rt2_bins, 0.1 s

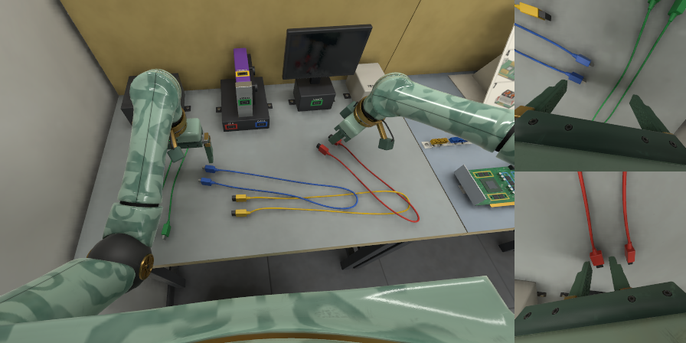R 553 -276 31, 27 20 -94, -60 80 0, 31. L 488 140 65, 0 0 -100, 0 100 0, 110. Base. Head -5 59. Camera 129 -7 574, 52 -5 -86, -9 -100 0

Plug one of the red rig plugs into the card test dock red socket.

0 128 128 128 128 129 128 158 128 128 128 128 128 128 0 128 128 128 128 128
